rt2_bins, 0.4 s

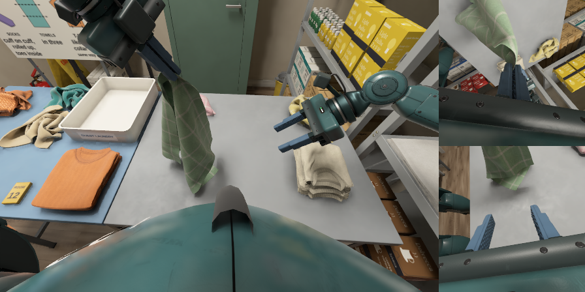R 418 -140 1008, -1 73 -68, 100 1 0, 60. L 406 106 1185, 26 -44 -86, 75 -47 47, 2. Base. Head 3 51. Camera 105 4 1350, 63 3 -78, 5 -100 0

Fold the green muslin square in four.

0 126 133 129 137 129 128 115 132 115 163 122 105 105 252 128 128 128 128 128
